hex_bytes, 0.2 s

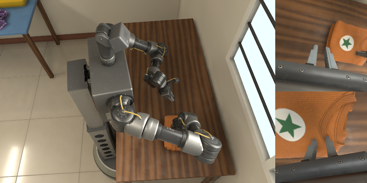R 179 1354 493, 0 100 0, 23 0 -97, 25. L 166 1246 727, 44 89 -8, -4 -7 -100, 20. Base. Camera 1427, -4 85 53, 100 4 0

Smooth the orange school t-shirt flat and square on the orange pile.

80B8177387F581A801C65800800800800800800D1D800800800
